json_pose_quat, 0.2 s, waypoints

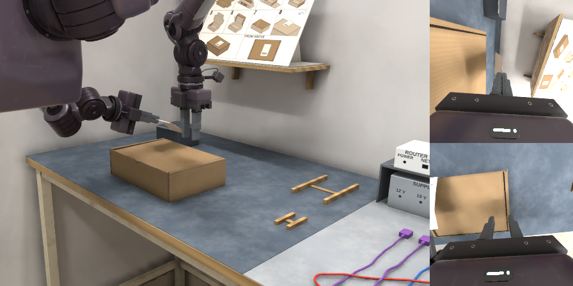R 468 -66 962, 0 0 -100, -12 -99 0, 30. L 489 100 974, 94 -10 -32, 31 -3 95, 0. Base. Camera -328 -829 1239, 73 63 -26, 65 -76 2
{"right": {"position": [0.468, -0.066, 0.962], "rotation": [0.002, 0.998, -0.061, -0.001], "gripper": 0.030}, "left": {"position": [0.489, 0.100, 0.974], "rotation": [0.434, 0.603, 0.543, 0.393], "gripper": 0.000}, "base": [0.000, 0.000, 0.000]}

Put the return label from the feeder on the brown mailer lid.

{"right": {"position": [0.467, -0.066, 0.962], "rotation": [-0.001, 0.998, -0.062, -0.002]}, "left": {"position": [0.459, 0.074, 0.974], "rotation": [0.434, 0.600, 0.543, 0.396]}, "base": [0.000, 0.001, 0.000]}
